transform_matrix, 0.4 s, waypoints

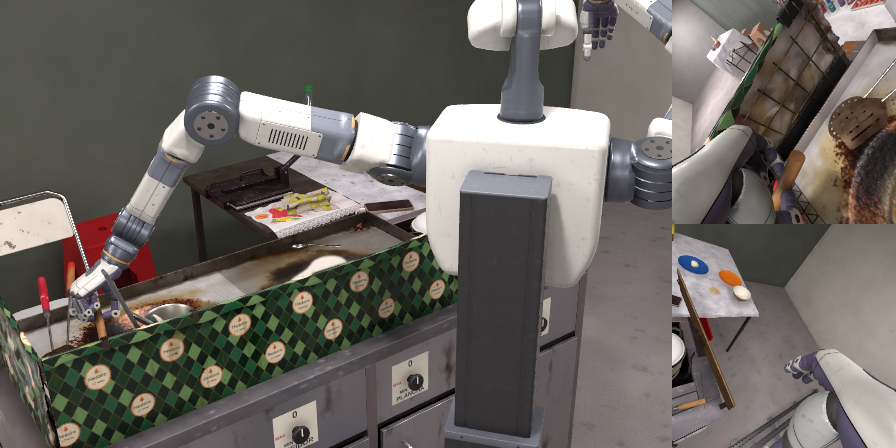R 642 -82 800, 0 0 -100, 100 0 0, 96, tips 15 -12 123, 21 106 124, 4 106 125, -13 107 122, -28 104 102. L -126 799 387, -14 -10 -99, 57 -82 0, 7, tips 18 -27 107, 19 -54 108, 7 -45 63, -10 -43 56, -22 -42 51. Base. Camera -1330 -143 1236, 86 30 -41, 31 -95 -4
right matrix: -0.001 1.000 0.000 0.642 1.000 0.001 0.001 -0.082 0.001 0.000 -1.000 0.800; gripper: 0.096; thumb: 0.015 -0.012 0.123; index: 0.021 0.106 0.124; middle: 0.004 0.106 0.125; ring: -0.013 0.107 0.122; little: -0.028 0.104 0.102
left matrix: 0.813 0.567 -0.135 -0.126 0.559 -0.824 -0.095 0.799 -0.166 0.002 -0.986 0.387; gripper: 0.007; thumb: 0.018 -0.027 0.107; index: 0.019 -0.054 0.108; middle: 0.007 -0.045 0.063; ring: -0.010 -0.043 0.056; little: -0.022 -0.042 0.051
base: 0.000 0.000 0.000

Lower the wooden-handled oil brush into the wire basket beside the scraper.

right matrix: -0.001 1.000 -0.001 0.642 1.000 0.001 0.000 -0.082 0.000 -0.001 -1.000 0.800
left matrix: 0.812 0.567 -0.136 -0.136 0.559 -0.824 -0.096 0.791 -0.166 0.002 -0.986 0.373; gripper: 0.000; thumb: 0.016 -0.029 0.105; index: 0.020 -0.048 0.105; little: -0.022 -0.041 0.051
